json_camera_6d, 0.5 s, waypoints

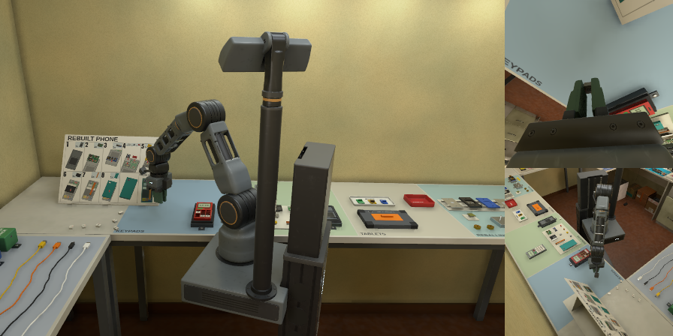R -369 123 1520, -5 94 35, 44 -29 85, 12. Base. Camera 735, 4 -94 -35
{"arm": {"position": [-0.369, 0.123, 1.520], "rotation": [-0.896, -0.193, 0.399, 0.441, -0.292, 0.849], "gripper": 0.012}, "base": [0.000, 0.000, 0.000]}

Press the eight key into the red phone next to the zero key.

{"arm": {"position": [-0.224, 0.144, 1.493], "rotation": [-0.997, -0.063, 0.044, 0.063, -0.348, 0.935], "gripper": 0.000}, "base": [0.000, 0.000, 0.000]}
